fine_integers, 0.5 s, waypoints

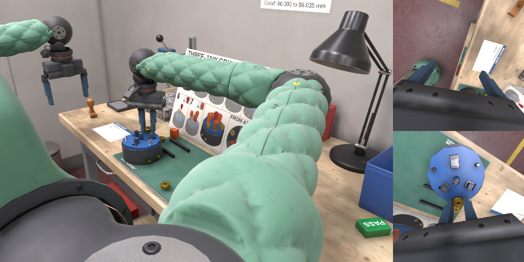R 676 383 83, 0 0 -100, -42 91 0, 22. L 564 628 168, 1 0 -100, 98 -19 1, 105. Camera 11 -320 508, 72 55 -41, 61 -80 0
67591,38299,8334,6831,-30630,-55,2237,56430,62779,16801,24155,20026,90,10500

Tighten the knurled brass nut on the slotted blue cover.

67531,38281,8271,-10218,-29723,-48,0,56441,62770,16882,24159,20029,80,10500
